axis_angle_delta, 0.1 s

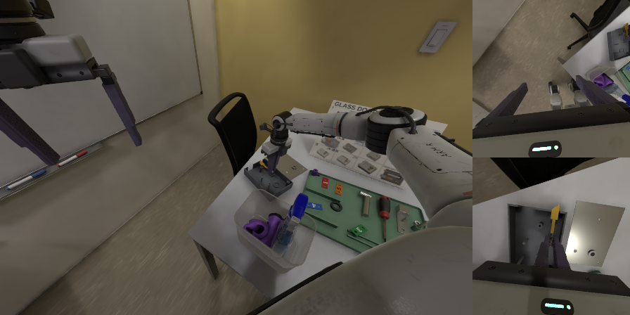R 554 -388 41, 1 0 -100, 18 -98 0, 11. L 465 121 407, 0 0 -100, 0 -100 0, 128. Base. Head -23 43. Camera 146 -32 596, 67 -29 -68, -39 -92 0

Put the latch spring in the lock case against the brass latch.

right position: 0.0 0.0 -0.6; gripper: 0.8
left position: 0.0 0.0 0.0
